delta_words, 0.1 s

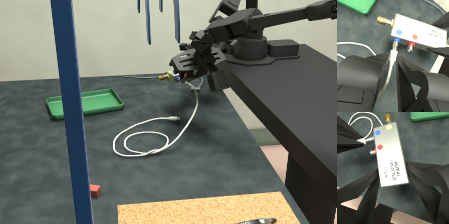R 73 424 1227, -49 80 -34, -57 0 82, 46. L 43 424 1135, -32 80 51, 84 -1 54, 11. Camera 541, 0 42 91, 100 1 0

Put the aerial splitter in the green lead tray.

R left 2 away 1 tipaway 0 close 10 L left 2 away 2 tipaway 0 close 10
